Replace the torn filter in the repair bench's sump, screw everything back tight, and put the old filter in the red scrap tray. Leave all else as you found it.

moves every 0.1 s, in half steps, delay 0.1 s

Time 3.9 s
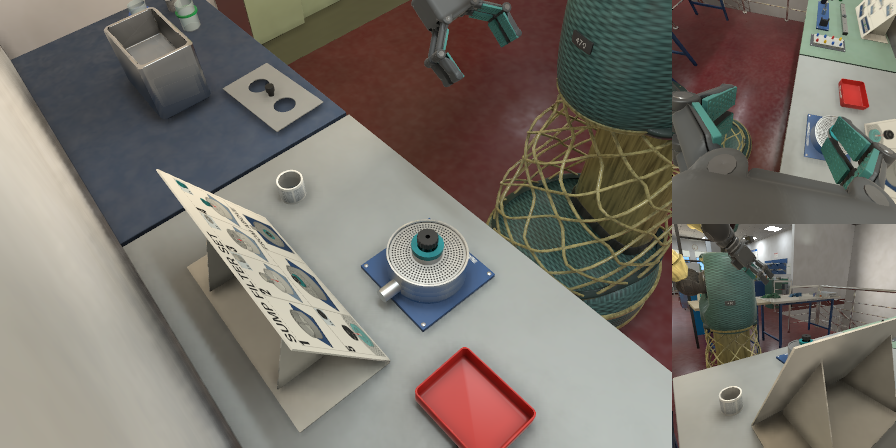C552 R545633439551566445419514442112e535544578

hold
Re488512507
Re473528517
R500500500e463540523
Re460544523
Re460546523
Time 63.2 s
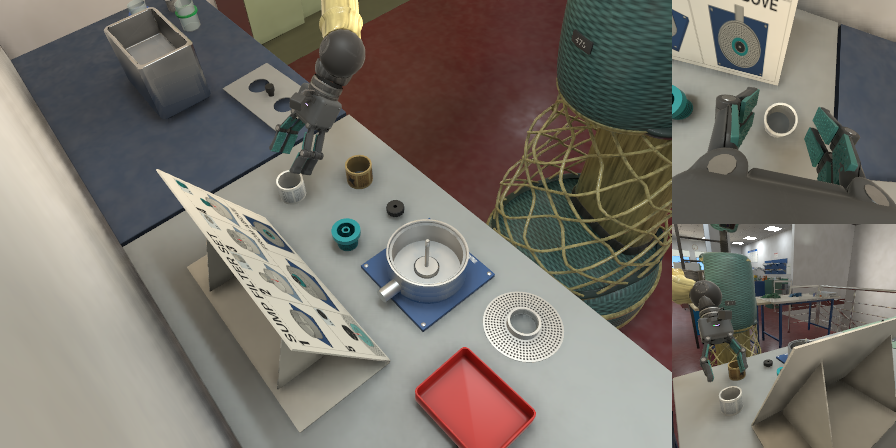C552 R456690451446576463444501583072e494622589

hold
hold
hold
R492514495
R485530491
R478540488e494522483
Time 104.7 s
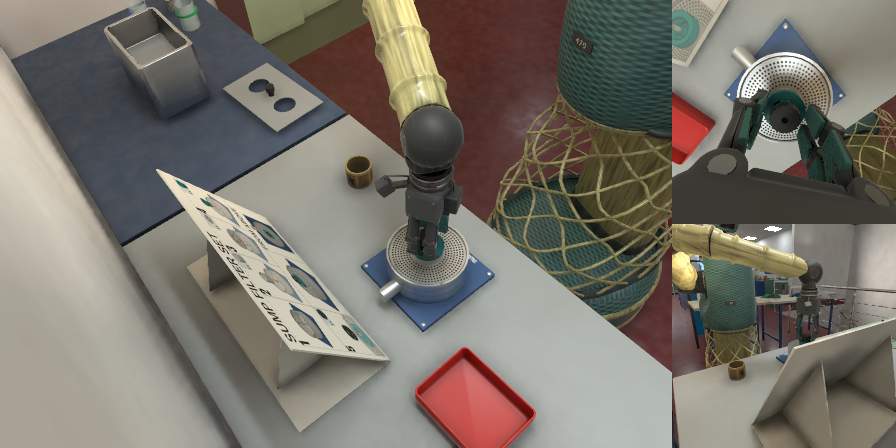C552 R520686392500600500532500595050e508601509

R500500500500396500500e487532506
R501502502500396500500
R500500500500396500500e490528504
R500498500499396503500
R500500500499396503500e492526503
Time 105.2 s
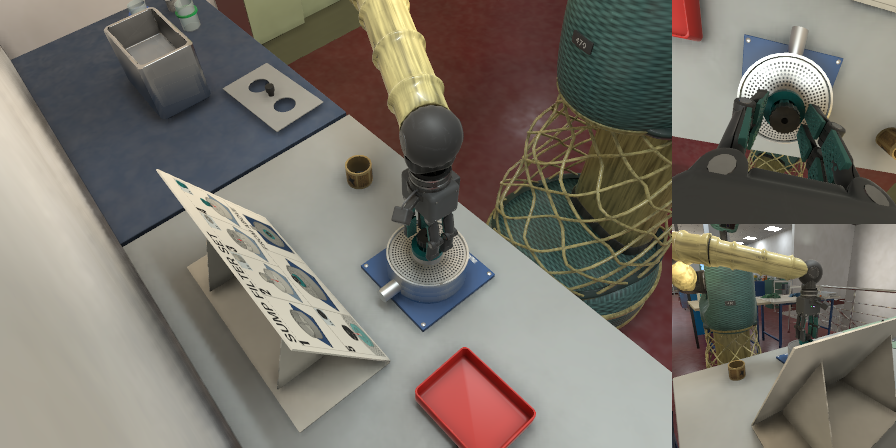C552 R520686392500600500439500579050e505609510

R502500499500400500500
R500502500500410500500e494522501
R500498500500432500500
R501500502500466500500
hold
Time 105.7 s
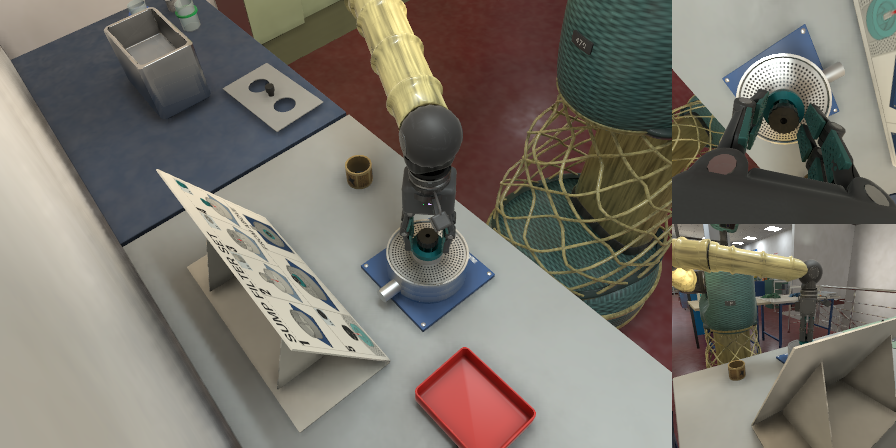C552 R520686393500600500401500513050e503615511

hold
R500500500500526500460e500500500
R500500500500554500460
R502500499500580500460e505484497
R502500499500596500490
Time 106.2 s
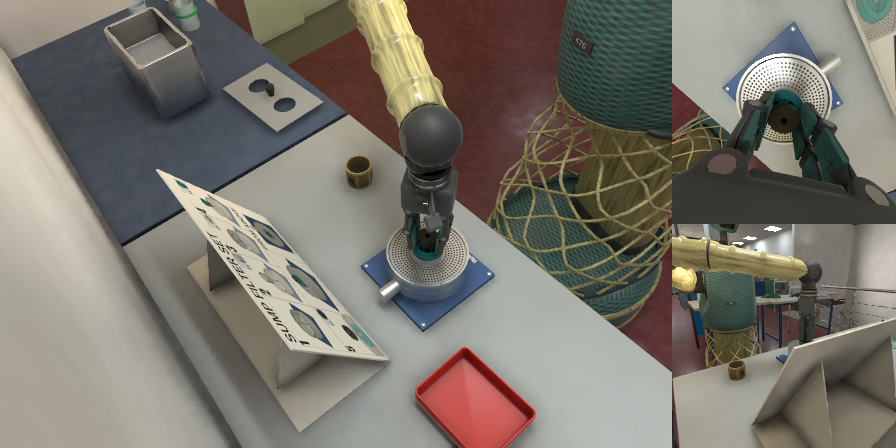C552 R520686393500600500407500537036e503614511

R502500499502602499490e508476497
R502500499502604499490e507482496
R502500499499604498500
R502500499499604498500e510472496
R502500499499604498500e510474496
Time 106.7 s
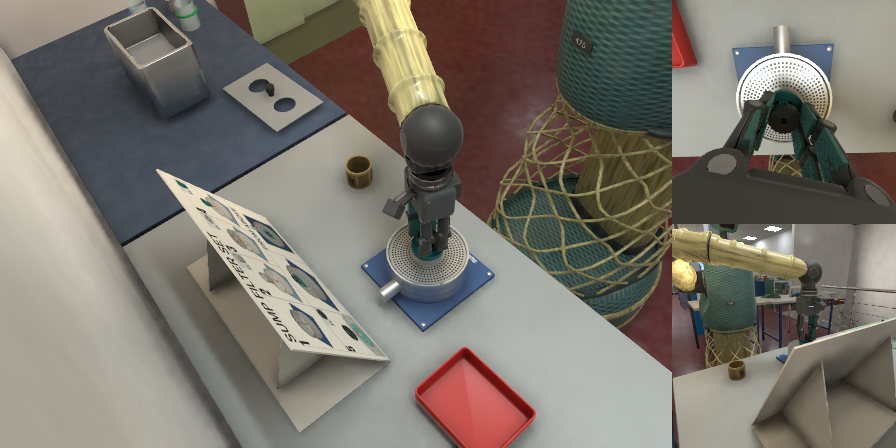C552 R519686393500600500478500598035e505607510

R502500499499604498500e511472495
R502500499499604498500e511474495
R502500499499604498500
R502500499499602498500e515470493
R502500499499604498500
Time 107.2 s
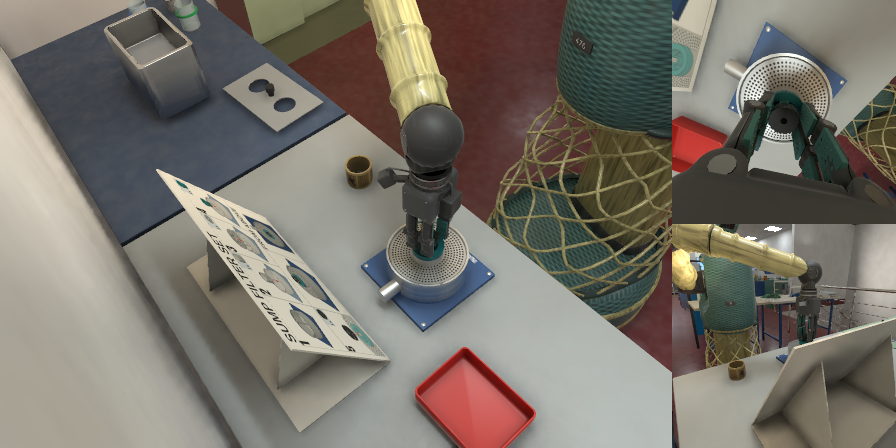C552 R519686393499600500570500572035e509599509

R503500498501604497500e516470492
R503502498501606497500
R501502497499610498500e520466490
R501502497499610498500
R501502497498608497500e526464489
